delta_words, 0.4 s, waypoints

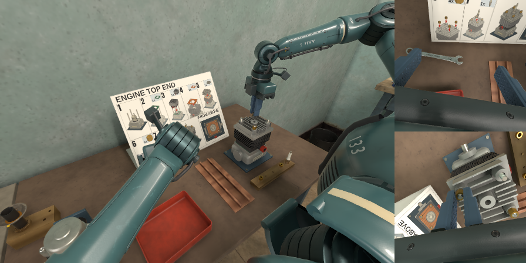R 209 343 601, 0 100 0, 35 0 -94, 12. L -94 342 371, -27 71 65, 92 -1 39, 110. Base. Camera 525, -1 58 81, 100 2 0

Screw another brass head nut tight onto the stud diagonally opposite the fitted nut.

R right 0 ccw 20 open 15 L right 0 B500500500
